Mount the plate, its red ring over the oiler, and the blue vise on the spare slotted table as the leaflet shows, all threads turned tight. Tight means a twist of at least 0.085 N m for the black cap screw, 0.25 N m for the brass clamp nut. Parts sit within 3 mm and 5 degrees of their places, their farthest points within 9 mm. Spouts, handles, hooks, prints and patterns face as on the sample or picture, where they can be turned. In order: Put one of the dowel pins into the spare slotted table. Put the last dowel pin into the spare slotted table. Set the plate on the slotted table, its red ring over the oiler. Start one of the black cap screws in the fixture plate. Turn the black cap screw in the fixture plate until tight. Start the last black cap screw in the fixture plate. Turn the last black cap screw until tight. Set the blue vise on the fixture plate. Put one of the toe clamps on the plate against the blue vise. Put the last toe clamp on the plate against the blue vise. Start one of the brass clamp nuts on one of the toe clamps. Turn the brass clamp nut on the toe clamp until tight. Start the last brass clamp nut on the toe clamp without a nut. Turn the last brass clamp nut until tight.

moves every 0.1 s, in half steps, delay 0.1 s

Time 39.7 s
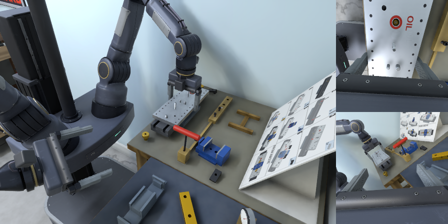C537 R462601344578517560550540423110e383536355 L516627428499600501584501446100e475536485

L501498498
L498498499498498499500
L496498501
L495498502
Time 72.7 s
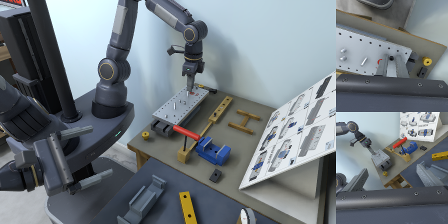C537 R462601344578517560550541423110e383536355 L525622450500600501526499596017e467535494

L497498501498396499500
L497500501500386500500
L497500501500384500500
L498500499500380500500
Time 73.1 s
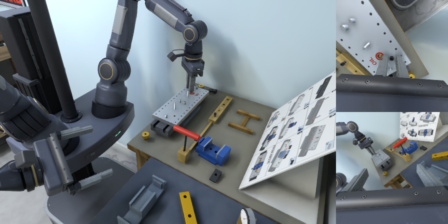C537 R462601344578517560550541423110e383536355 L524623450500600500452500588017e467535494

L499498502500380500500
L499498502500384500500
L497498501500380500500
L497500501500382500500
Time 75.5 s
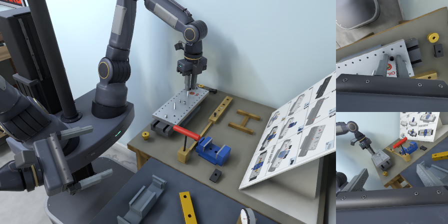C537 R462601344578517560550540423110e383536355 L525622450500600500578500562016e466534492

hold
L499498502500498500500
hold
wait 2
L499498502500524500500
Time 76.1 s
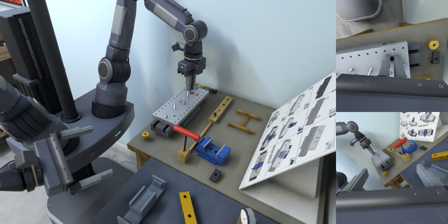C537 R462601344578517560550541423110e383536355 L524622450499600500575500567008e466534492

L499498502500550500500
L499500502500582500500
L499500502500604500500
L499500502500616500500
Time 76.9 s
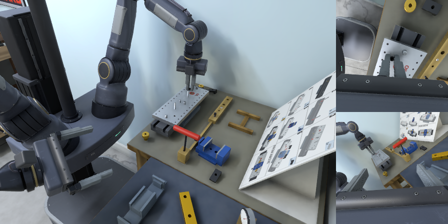C537 R462601344578517560550541423110e383536355 L525622450500600501586500449008e466535493

L497500501499616502500
L497500501500620500500
L497500501500618500500
L497500501499616502500
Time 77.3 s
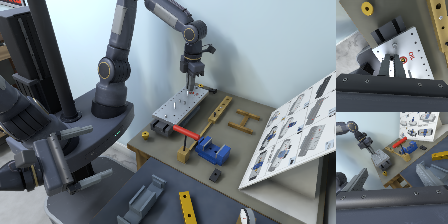C537 R462601344578517560550541423110e383536355 L525623450500600500520500402008e466535493

L497500501499618502500
L497500501499618502500
L497500501500618500500
L497500501500620500500
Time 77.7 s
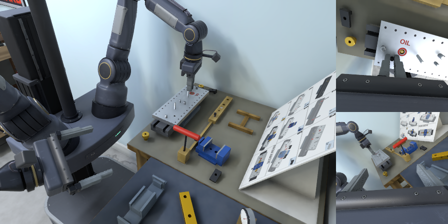C537 R462601344578517560550541423110e383536355 L525623450500600500442500419008e466535494

L497500501499620502500
L499500502499616502500
L499500502499620502500
L499500502500618500500
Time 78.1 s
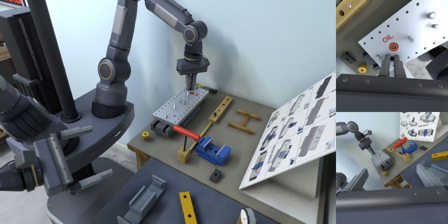C537 R462601344578517560550540423110e383536355 L524623450500600500401500489008e467535494

L499500502500618500500
L499500502500616500500
L499500502500618500500
L499500502500618500500
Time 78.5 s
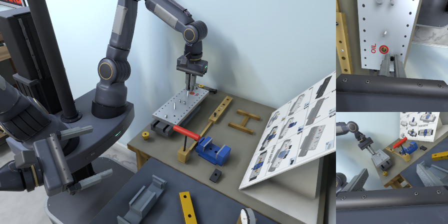C537 R462601344578517560550541423110e383536355 L524623450500600501426500567008e467535494

L499500502499618502500
L499500502499616502500
L499500502500614500510
L499500502498592499509
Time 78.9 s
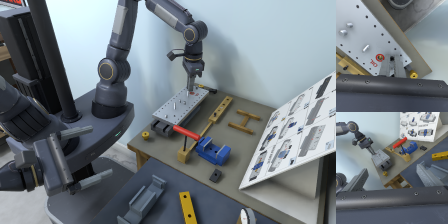C537 R462601344578517560550541423110e383536355 L524623450499600501501499600008e467535494

L499498502498566499500
L499498502500524500500
L499498502500482500500
L498500499500436500500
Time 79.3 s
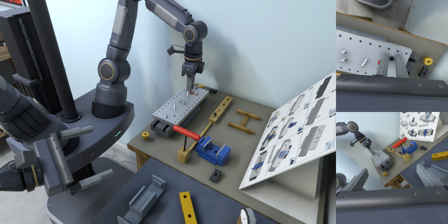C537 R462601344578517560550541423110e383536355 L525623450500600500537500593017e467535495

L498500499500402500500
L497500501500386500500
L499498502501382498500
L499498502501382498500
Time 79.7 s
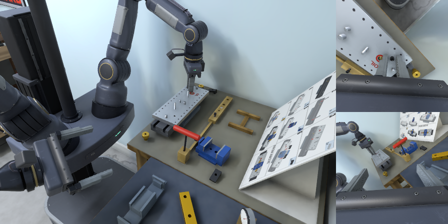C537 R462601344578517560550540423110e383536355 L524623450499600500468500595017e467535494

L497498501500380500500
L497500501500380500500
L498500499500382500500
L499500502500382500500
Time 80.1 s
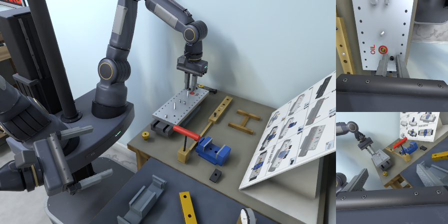C537 R462601344578517560550540423110e383536355 L524623450500600500408500539017e467535494

L499498502500382500500
L497498501500382500500
L497498501500380500500
L497500501500382500500
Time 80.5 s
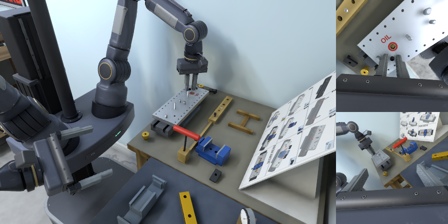C537 R462601344578517560550540423110e383536355 L524623450500600500410500457017e466535494

L499498502500384500500
L499498502500382500500
L498498499500382500500
L498500499500384500500
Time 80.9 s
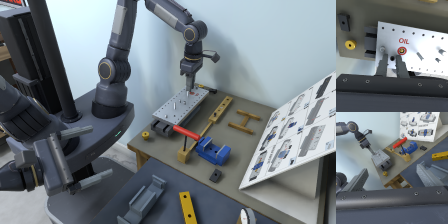C537 R462601344578517560550540423110e383536355 L525623450500600500470500404017e466535493

L499500502500382500500
L499500502500382500500
L497498501500380500500
L497498501500382500500
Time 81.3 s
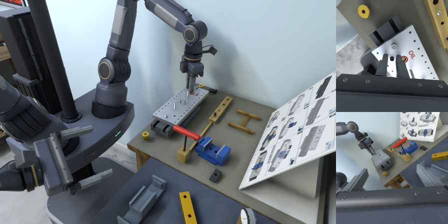C537 R462601344578517560550540423110e383536355 L525623450500600500551500414017e466535493

L497498501500386500483
L499500502500414500500
L499500502500446500500
L499500502500476500500
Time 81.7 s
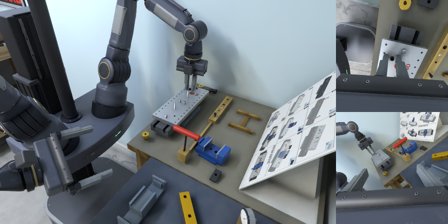C537 R462601344578517560550540423110e383536355 L524623450499600500594500467009e466535493

L499500502500492500500
hold
hold
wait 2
L499500502500528500500
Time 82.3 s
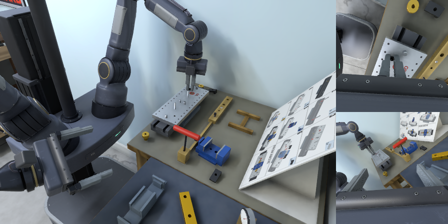C537 R462601344578517560550541423110e383536355 L524623450499600500596500473008e466535493

L499500502500558500500
L499500502500586500500
L499500502500604500500
L499500502500614500500
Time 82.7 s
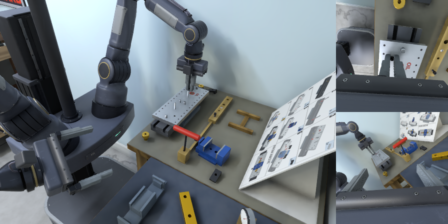C537 R462601344578517560550541423110e383536355 L524623450499600500575501434008e466535493

L499500502500618500500
L499500502500620500500
L499500502500616500500
L499500502500616500500
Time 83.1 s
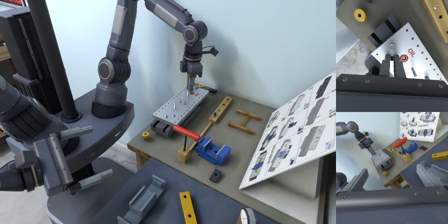C537 R462601344578517560550541423110e383536355 L524623450500600501501501400008e467535493

L499500502500618500500
L497500501499616502500
L497500501499618502500
L497500501499620502500
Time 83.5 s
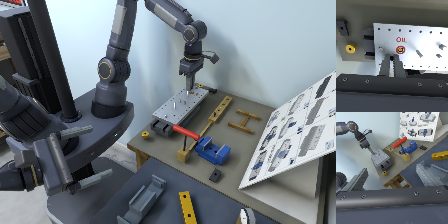C537 R462601344578517560550541423110e383536355 L525623450500600501427500431008e467535493

L499500502497620501500
L499500502497620501500
L499500502500616500500
L499500502500618500500
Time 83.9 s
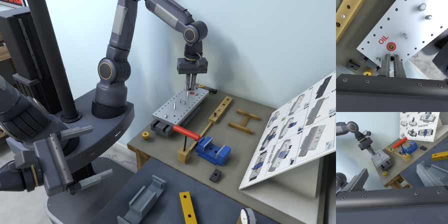C537 R462601344578517560550541423110e383536355 L524623450499600500400499509008e467535494

L499500502500614500500
L499498502500496500500
hold
hold
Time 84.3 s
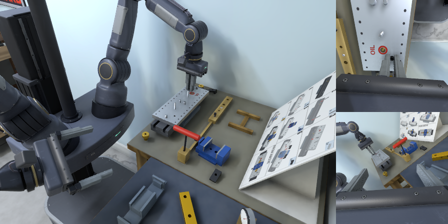C537 R462601344578517560550541423110e383536355 L525623450499600501408499540008e467535494

hold
hold
L498498499500514500500
L498498499500530500500
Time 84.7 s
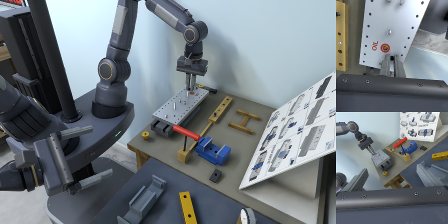C537 R462601344578517560550541423110e383536355 L525623450499600501407499538008e467535494

L498498499498536499500
L497498501498532499500
L497498501500520500500
hold
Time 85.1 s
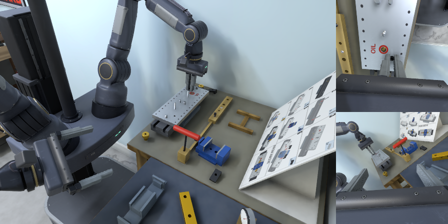C537 R462601344578517560550540423110e383536355 L525623450499600500416499555008e467535494

hold
L497498501500502500512
hold
hold
hold
